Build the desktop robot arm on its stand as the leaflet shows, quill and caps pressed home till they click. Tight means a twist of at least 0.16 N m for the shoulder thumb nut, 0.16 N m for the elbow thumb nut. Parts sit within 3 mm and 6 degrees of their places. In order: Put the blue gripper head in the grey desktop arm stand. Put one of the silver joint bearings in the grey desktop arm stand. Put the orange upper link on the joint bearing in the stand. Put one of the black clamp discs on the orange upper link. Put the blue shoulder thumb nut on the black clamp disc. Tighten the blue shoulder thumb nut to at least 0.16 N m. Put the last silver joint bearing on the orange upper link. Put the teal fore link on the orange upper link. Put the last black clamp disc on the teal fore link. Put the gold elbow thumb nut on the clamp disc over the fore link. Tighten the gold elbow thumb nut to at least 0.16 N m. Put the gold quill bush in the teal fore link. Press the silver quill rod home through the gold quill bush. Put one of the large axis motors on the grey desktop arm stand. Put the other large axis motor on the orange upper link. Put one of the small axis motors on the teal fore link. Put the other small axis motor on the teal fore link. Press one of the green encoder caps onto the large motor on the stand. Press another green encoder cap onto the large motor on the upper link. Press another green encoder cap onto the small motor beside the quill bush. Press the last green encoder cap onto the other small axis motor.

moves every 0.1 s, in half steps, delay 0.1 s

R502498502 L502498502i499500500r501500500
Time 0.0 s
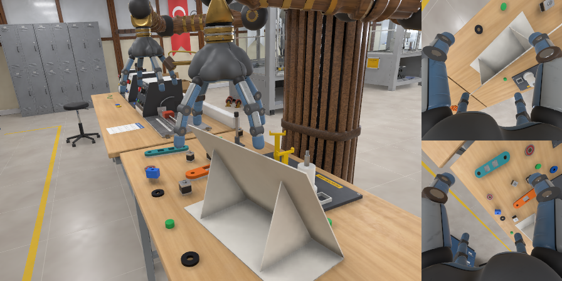C519 R438539539500600500556500417195t500390679i609500679m500609679r391500679e446481643 L505547401500600500444500583195t500610679i610500679m500390679r390500679e609489407

R499508496t500506500i494500500m500494500r506500500 L502496502t500494500i494500500m500506500r506500500
R490520486t500512500i489500500m500489500r511500500 L502492502t500488500i488500500m500512500r512500500
R482536474500498500500t500511500i489500500m500489500r511500500 L502490502t500489500i488500500m500512500r512500500
R475550467500496500500t500508500i489500500m500489500r511500500 L502490502t500491500i489500500m500511500r511500500
R472560461t500506500i489500500m500489500r511500500 L502488500t500494500i489500500m500511500r511500500
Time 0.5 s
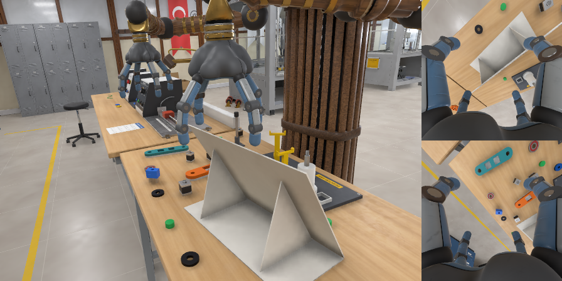C519 R435545535501600500557500418176t500402679i598500679m500598679r402500679e445483640 L505545401500600500444500583175t500598679i597500679m500403679r403500679e609488407

R469564456500496502500t500505500i489500500m500489500r511500500e496528453 L502486500t500495500i489500500m500511500r511500500
R469564456t500506500i489500500m500489500r511500500e497528447 L502484502t500494500i489500500m500511500r511500500
R467564456498496502500t500507500i489500500m500489500r511500500e499530447 L502484502t500493500i489500500m500511500r511500500
R467566456t500508500i489500500m500489500r511500500e501532447 L502484502t500492500i489500500m500511500r511500500
R467568456497496504500t500508500i489500500m500489500r511500500e504536446 L502486502t500492500i489500500m500511500r511500500
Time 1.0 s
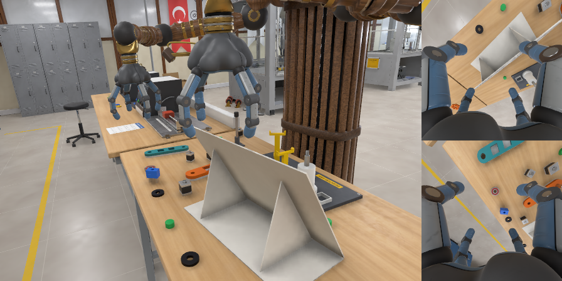C519 R425563523501600501560500420149t500412679i581500679m500581679r419500679e444491627 L505542401500600500444500583148t500587679i580500679m500419679r420500679e609486407

R467566456t500508500i489500500m500489500r511500500e505534440 L501490504t500491500i488500500m500512500r512500500
R468566454498496502500t500509500i489500500m500489500r511500500e507530438 L502490502t500491500i488500500m500512500r512500500
R468566454498496502500t500509500i488500500m500488500r512500500 L502494502t500491500i488500500m500512500r512500500
R467566456t500509500i488500500m500488500r512500500 L502502502t500491500i488500500m500512500r512500500
R467566456499498504500t500510500i488500500m500488500r512500500 L502506502t500490500i488500500m500512500r512500500
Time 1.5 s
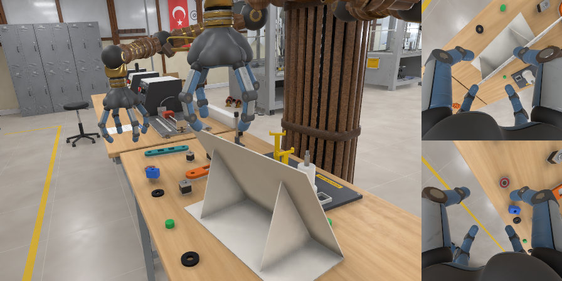C519 R416582510502600500563499422118t500426679i564500679m500564679r436500679e445500611 L505540401500600500444500583117t500573679i563500679m500437679r437500679e609485407

R467564458497496504500t500511500i487500500m500487500r513500500 L502506502t500488500i488500500m500513500r512500500
R470558460497496504500t500512500i487500500m500487500r513500500 L501504504t500488500i487500500m500513500r513500500
R474552465t500512500i487500500m500487500r513500500e520518432 L501504504t500488500i487500500m500513500r513500500
R481542472499498504500t500513500i494500500m500494500r506500500 L502504502t500487500i489500500m500511500r511500500
R485528481t500513499i494500499m500494499r506500499 L502504502t500487500i494500500m500506500r506500500
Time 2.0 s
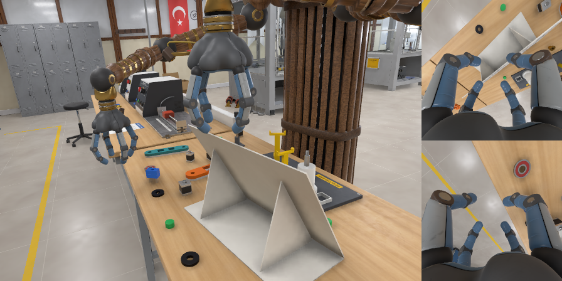C519 R407599499501600501565500424081t500444679i545500679m500545679r455500679e450507594 L505542401500600500444500583080t500555679i544500679m500456679r456500679e609486407

R492514490498498502500t500513499 L501502504t500487500i496500500m500504500r504500500
Rt500506498i487500496m500487496r513500496 Lt500496499i493500498m500507498r507500498
Rt500501500i499500500m500499500r501500500 Lt500490496i482500493m500518493r518500493
R502498502t500502500i498500500m500498500r502500500 Lt500498500i499500500m500501500r501500500
Rt500510497i490500496m500490496r510500496 Lt500493498i495500498m500505498r505500498
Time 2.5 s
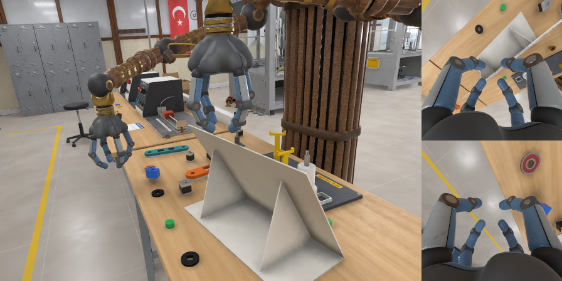C519 R405602497500600500566500425061t500456678i537500678m500537678r463500678e451508589 L505543401500600500444500583049t500539677i530500676m500470676r470500676e609487407

Rt500501501i503500501m500503501r497500501 Lt500501501i510500503m500490503r490500503
Rt500499502 Lt500500501i507500502m500493502r493500502
R503498505t500496502 L501496504t500502502
hold
R501496504
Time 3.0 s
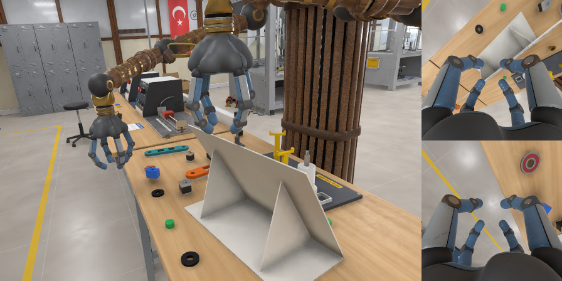C519 R406602496500600500566500425062t500459679i540500679m500540679r460500679e451508589 L505543401500600500444500583057t500539679i538500679m500462679r462500679e609487407

hold
hold
B500501500
B498507497
B494517493
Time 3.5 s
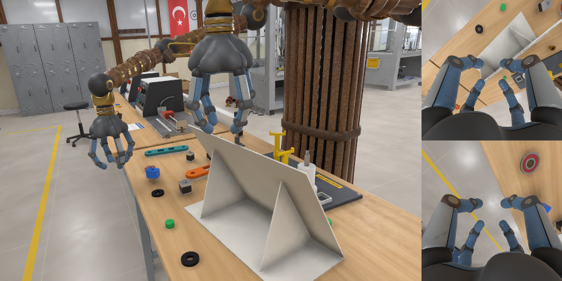C519 R406602496500600500566500425062t500459679i541500679m500541679r459500679e451508589 L505543401500600500444500583058t500539679i539500679m500462679r461500679e609487407

B491528488
B488538484
B486546481
B484553479
B483556477
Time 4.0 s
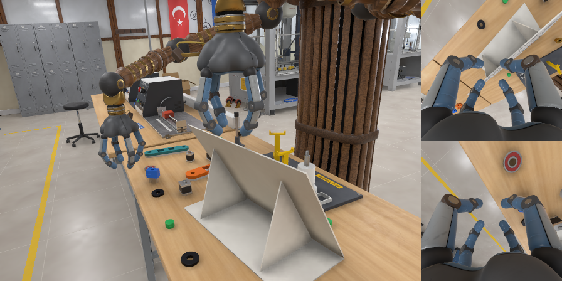C519 R417601495500600500562500421062t500459679i541500679m500541679r459500679e465508586 L511542394500600500449500586058t500539679i539500679m500462679r461500679e614487396

B483557476
B483557476
B484554478
B485548480
B487540483
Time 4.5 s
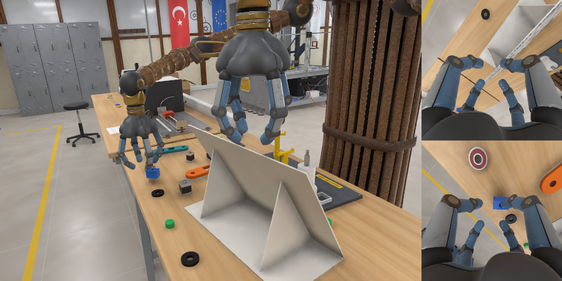C519 R435601491500600500554500416062t500459679i541500679m500541679r459500679e491508577 L520543382500600500456500590058t500539679i539500679m500462679r461500679e622487375

L499496508 B490531487
B494520492
B497509496
hold
hold
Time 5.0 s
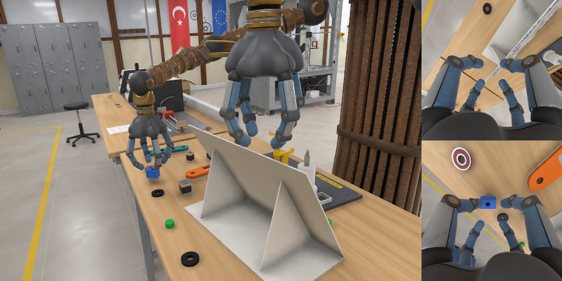C519 R442601489500600500551500414062t500459679i541500679m500541679r459500679e503509572 L523543378500600500460500592058t500539679i539500679m500462679r461500679e625487365

R504498503
hold
hold
hold
hold
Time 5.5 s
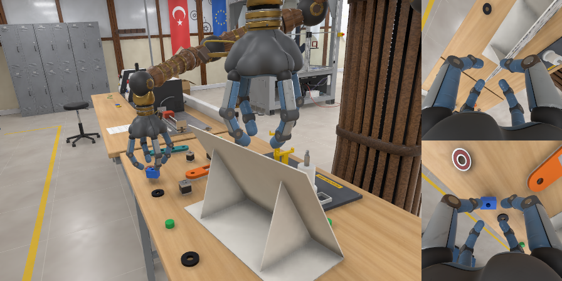C519 R442601489500600500551500414062t500459679i541500679m500541679r459500679e503508572 L523543378500600500460500591058t500539679i539500679m500462679r461500679e626487365

hold
R496490513
R490484523500502500500
R490494521
R496510513
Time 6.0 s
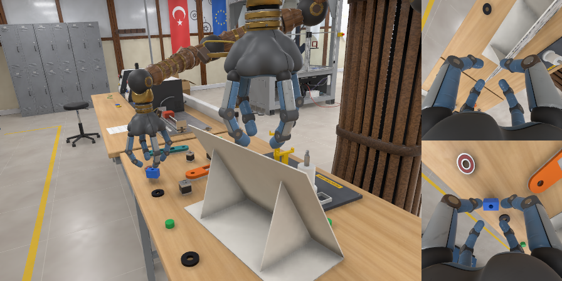C519 R440600492500600500551500414062t500459679i541500679m500541679r459500679e503508574 L523543378500600500460500592058t500539679i539500679m500462679r461500679e626487365

R501510506
R502504502
hold
hold
R504516503500498500500t500503500i497500500m500497500r503500500
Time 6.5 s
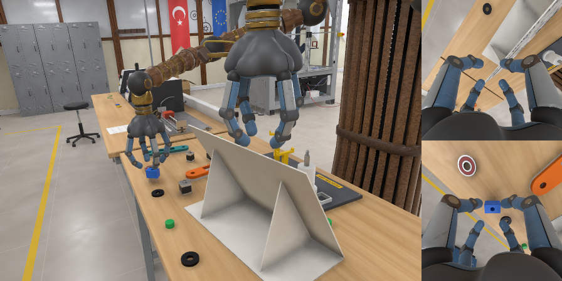C519 R440602493500600500551500414062t500459679i541500679m500541679r459500679e503509574 L523543378500600500460500592058t500539679i539500679m500462679r461500679e626487365

R504536503t500505500i495500500m500495500r505500500
R504538501500498500500 L502498502
R500528502500498502500t500505500i495500500m500495500r505500500
R502520502t500505500i495500500m500495500r505500500
R504514503t500505500i495500500m500495500r505500500
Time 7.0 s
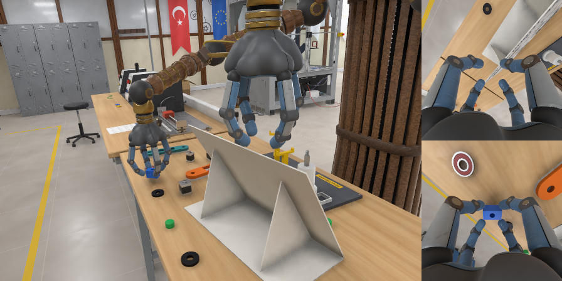C519 R440610493500600500552500415050t500465679i535500679m500535679r465500679e505513572 L523543378500600500460500592058t500539679i539500679m500462679r461500679e626487365

Rt500505500i495500500m500495500r505500500
Rt500505500i495500500m500495500r505500500
Rt500505500i495500500m500495500r505500500
Rt500501499i498500499m500498499r503500499
Rt500504498i494500497m500493497r507499497
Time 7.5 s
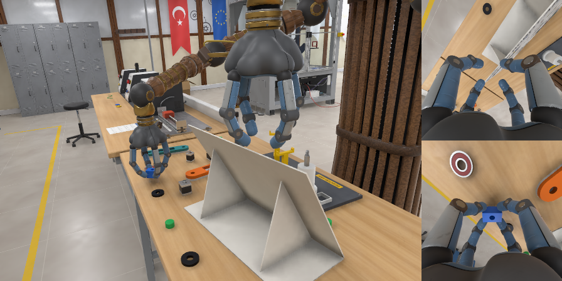C519 R440611493500600500552500415040t500471680i530500680m500530680r470501680e505514571 L523543378500600500460500592058t500539679i539500679m500462679r461500679e626487365

R502498502t500505497i492500496m500492496r508499496
R502492502
R503474505i493501497m501494497e494484497
R509456508500502500500i494502497
R527444517500510500500r507498497
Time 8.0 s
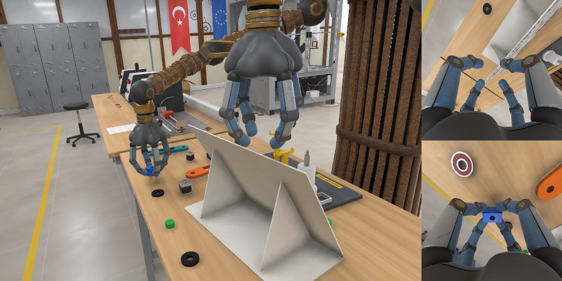C519 R440608493499600500552500415037t500471678i529499678m499529678r471501679e505512572 L523543378500600500460500592058t500539679i539500679m500462679r461500679e626487365

R550444529498518500500m502495498
R568452540498526500500
R581466547500532498500e503500576
R589480550501534496500e507504572
R591486549501534496500e514512571
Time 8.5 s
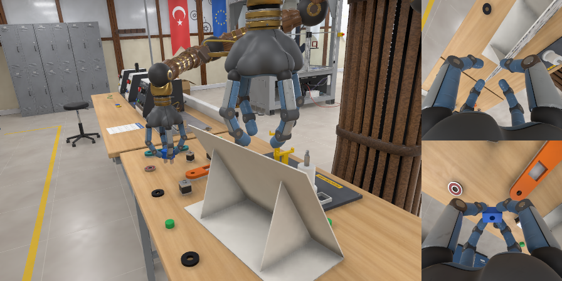C519 R457596502498600500532500405037t500471678i529499678m499529678r471501679e504509593 L523542378500600500460500592058t500539679i539500679m500462679r461500679e626487365

R591490549501534496500e517518566
R591492549501534496500e519520562
R591492551501534496500e522522559
R591492551500534498500i495503498r507497497e525522555
R593492549500534498500e527524554
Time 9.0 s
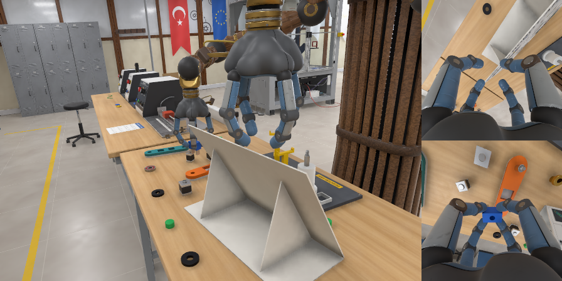C519 R482593514499600500500500400037t500471678i529499678m499529678r471501679e509513614 L523542378500600500460500592058t500539679i539500679m500462679r461500679e626487365

R593494547501534496500e528524550
R592492545501534496500
R594492543500534498500
R596492541500534498500
R597492538501534496500m503494498r507496497
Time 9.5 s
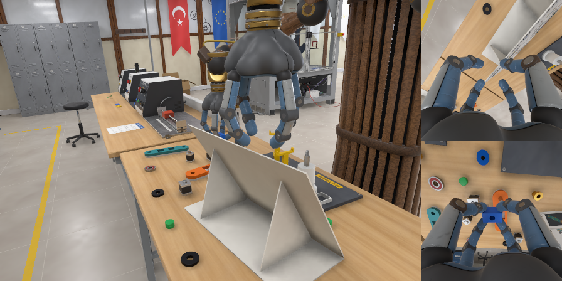C519 R507591526498600499468499405037t500471678i529500678m499529678r471501679e519520629 L523542378500600500460500592058t500539679i539500679m500462679r461500679e626487365

R598494534503534496500e529530521
R599494528502534498500e526532515
R600492520500534498500e521530506
R603492512500534498500e503506496
R603494506502532498500e479482482
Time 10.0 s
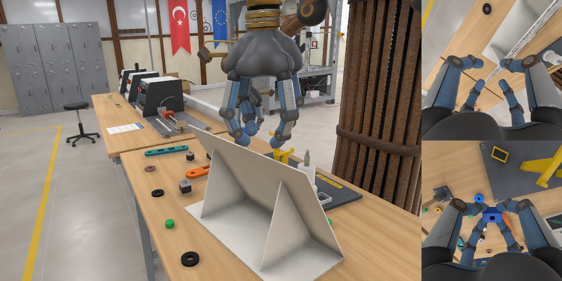C519 R534589533499600499439499421037t500471678i529500678m499529679r471500679e528529637 L523542378500600500460500592058t500539679i539500679m500462679r461500679e625487365

R601500502502532498500e477490470
R598514497500530498500e498528467
R588528495500526498500e500532467
R565546497501518496500e492512474
R542558501500512498500i495503498m504494497e500512488
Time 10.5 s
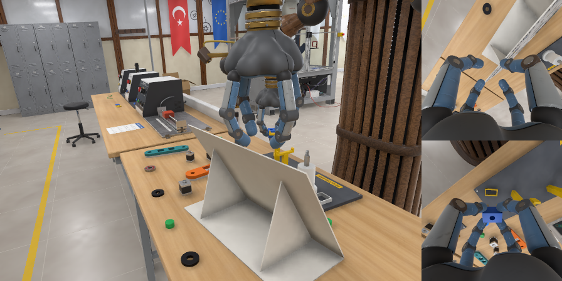C519 R560593532499600500419499441037t500471678i529500678m499529679r471500679e525531630 L523542378500600500460500592058t500539679i539500679m500462679r461500679e625487365

R520554502e508516499
R508540501498502498500e511512506
R502520502
hold
hold
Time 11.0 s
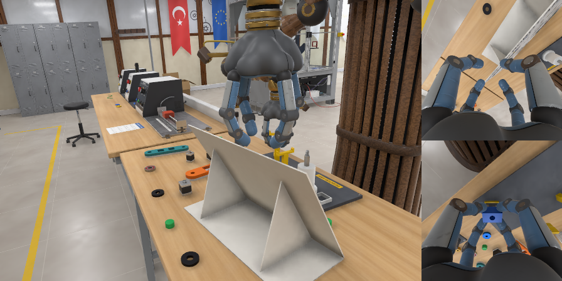C519 R564604532500600500417500444037t500471678i529500678m500529678r471500679e527534629 L523542378500600500460500592058t500539679i539500679m500462679r461500679e625487365

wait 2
R502500502
R500502502
R500506502
R502510502
R502510502
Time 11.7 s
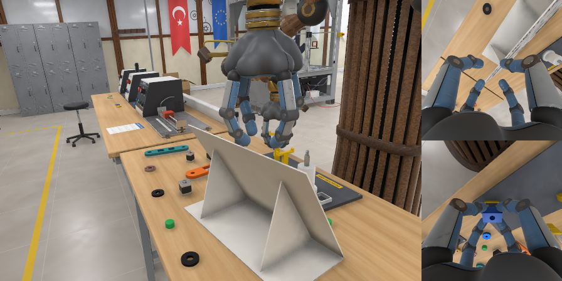C519 R563605532500600500417500444037t500471678i529500678m500529678r471500679e527534629 L523542378500600500460500592058t500539679i539500679m500462679r461500679e625487365

R502510502500500502500
R502510502
R502510502
R500510500
R500508500
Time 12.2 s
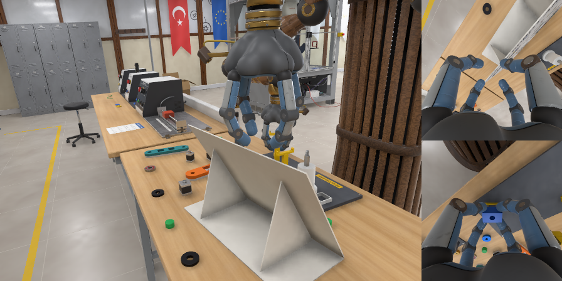C519 R563608532499600500417499444037t500471678i529499678m500528678r471500679e527535629 L523542378500600500460500592058t500539679i539500679m500462679r461500679e625487365

R502502502500500500500
R502500502i495504498m504495498
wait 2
Rt500502499i498502499m502498499r503498499
Rt500499500i501500500m500500499r499500500
R500498500m500501500
Rt500498500i502500500m500502500r498500500
R500486502t500498500i502501500m501502500r498499500
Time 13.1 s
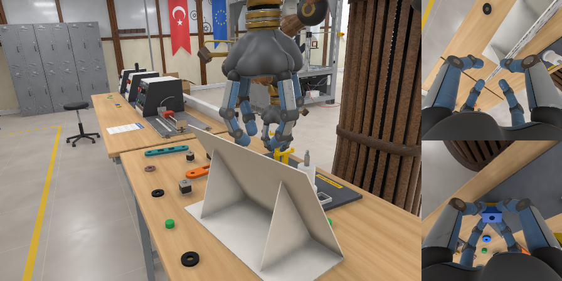C519 R563609532500600500417500444040t500470679i530499678m499530678r469501679e528535629 L523543378500600500460500592058t500539679i539500679m500462679r461500679e625487365

R499466504t500497500i504501500m501504500r497499500
R486444512t500491500i509501500m501509500r491499500
R466428520
R448426531m500507500
R434434539i503500500
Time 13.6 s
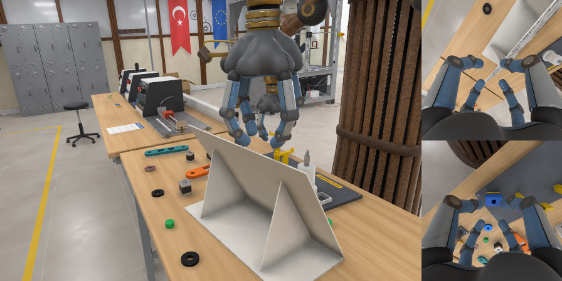C519 R558595535499600500417499444058t500460679i539500678m500538678r461500679e526530632 L523543378500600500460500592058t500539679i539500679m500462679r461500679e625487365

R425442544
R421448545m500501501e507430562
R419452547
R419454547
R419454547
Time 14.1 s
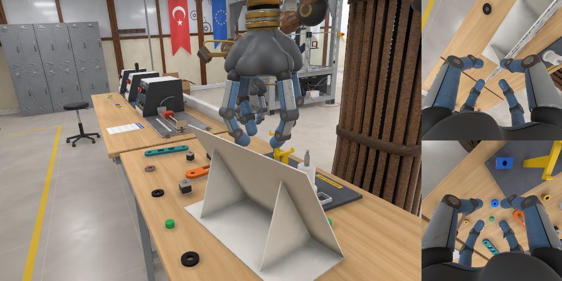C519 R537580547500600500417500444062t500460679i540500678m500541679r460500679e528512649 L523542378500600500460500592058t500539679i539500679m500462679r461500679e625487365

R419454547
R419458547
R416462548
R416472548e516464525
R416488548e513472519
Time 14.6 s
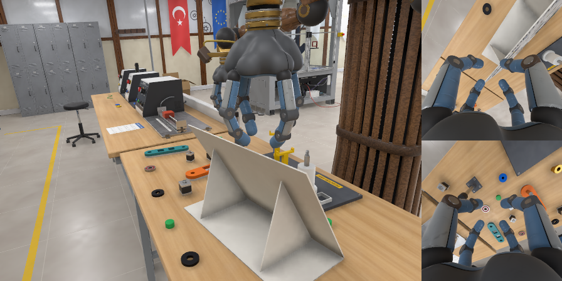C519 R514569560500600500417500444061t500460679i540500678m500541679r460500679e535500662 L523542378500600500460500592058t500539679i539500679m500462679r461500679e625487365

R423508543
R437528536
R450554528
R463578524
R477592516e504540491
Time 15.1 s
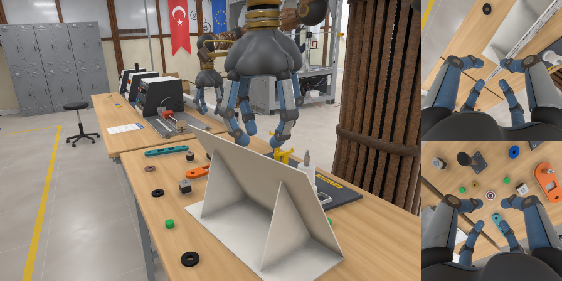C519 R496577571500600500417500444061t500460679i540500678m500541679r460500679e539499665 L523542378500600500460500592058t500539679i539500679m500462679r461500679e625487365

R488600508
R498598502
R504590499
R504572499
R504550499e498524487
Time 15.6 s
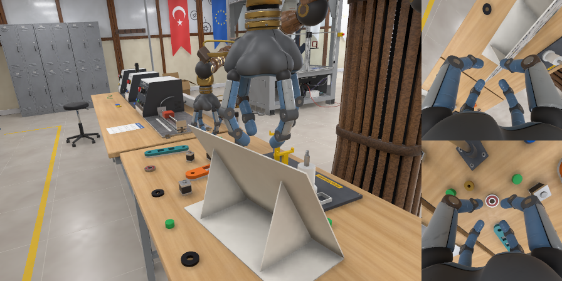C519 R493603573500600500417500444061t500460679i540500678m500541679r460500679e542512663 L523542378500600500460500592058t500539679i539500679m500462679r461500679e625487365

R504526499
hold
R502500500
hold
hold
hold
